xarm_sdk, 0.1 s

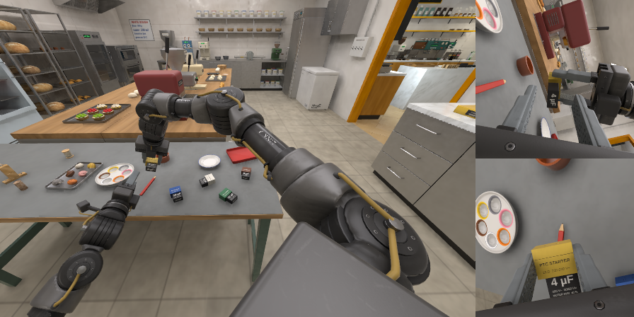R 762 -208 975, 42 13 -90, -51 -78 -36, 44. L 692 -113 978, 78 -63 0, -31 -39 87, 46. Camera 112 -62 1391, 56 -58 -59, -72 -69 0
right.set_servo_cartesian([761.8, -208.4, 974.7, -158.3, -15.3, -39.0])
right.set_gripper_position(341)
left.set_servo_cartesian([692.3, -112.7, 977.9, 90.1, -30.0, 50.8])
left.set_gripper_position(355)

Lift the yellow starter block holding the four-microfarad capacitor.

right.set_servo_cartesian([745.1, -162.3, 985.2, -150.5, -13.5, -45.4])
right.set_gripper_position(266)
left.set_servo_cartesian([691.9, -113.2, 978.2, 90.1, -30.1, 50.8])
